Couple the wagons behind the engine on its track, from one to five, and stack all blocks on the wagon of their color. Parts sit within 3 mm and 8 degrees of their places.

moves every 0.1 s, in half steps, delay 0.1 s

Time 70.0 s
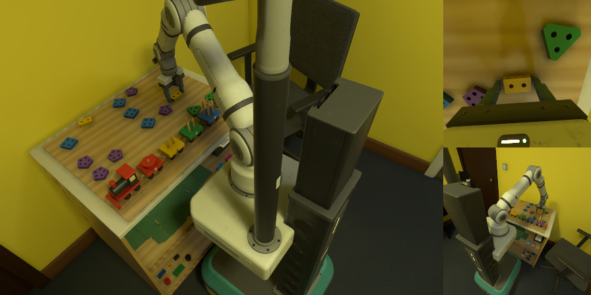C548 R429712518500600500562500579070e466592459

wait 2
R500500500499500502460
R500500500499500502460
R500500500500500500460
R500498500
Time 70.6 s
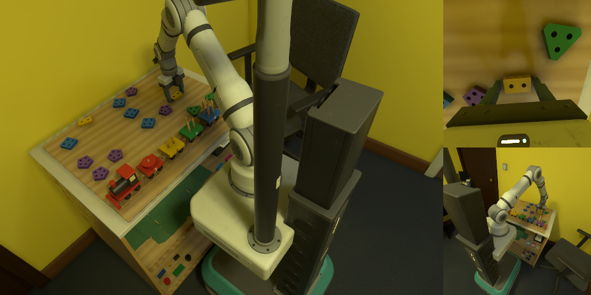C548 R429712518500600500562500579070e466593459

R500498500500500500460
R500498500500500500490
R501496498500500500490
R501472493500500500490
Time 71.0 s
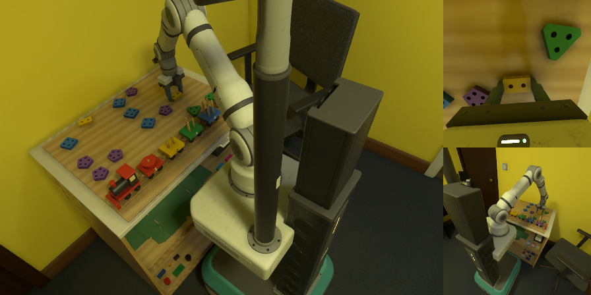C548 R429712518500600500562500579055e466592459

R503446484
R503428456
R505430424
R507442400
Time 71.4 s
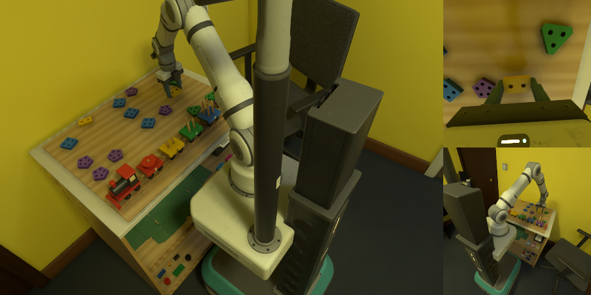C548 R429703514500600500562500579055e468585454

R509458388
R510472384
R508478383
R508480383498502499500
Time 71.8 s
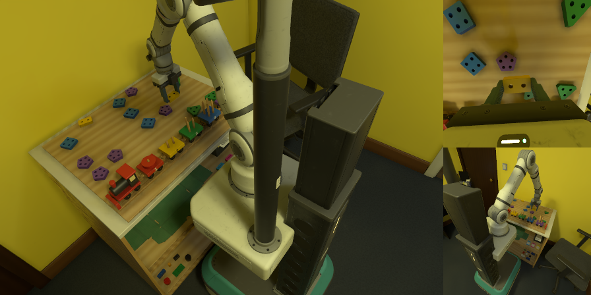C548 R431694492500600501562500579055e472571438

R509482381
R509482381
R509482381
R508482383
